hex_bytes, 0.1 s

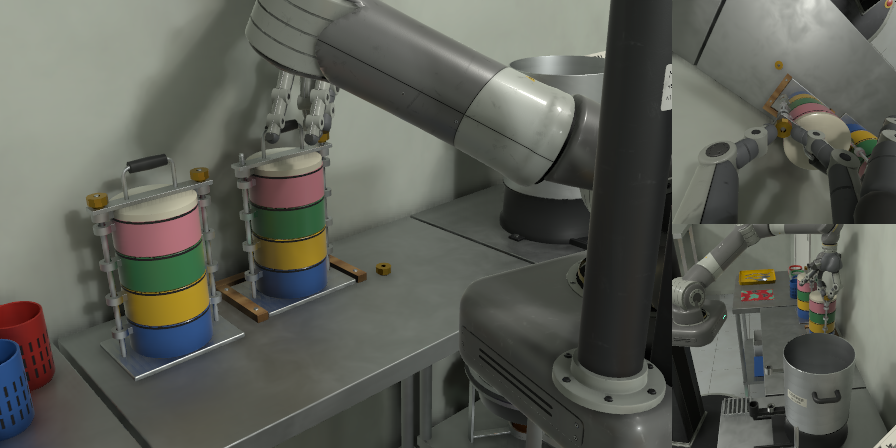R -38 290 1151, 0 100 0, -30 1 -95, 17, tips 0 -21 176, 30 125 157, 0 19 178, -30 125 157. Camera 559, -2 38 93, 100 4 0

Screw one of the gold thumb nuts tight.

8018007DE8017F5568E6F800800800800800800800800800800800800
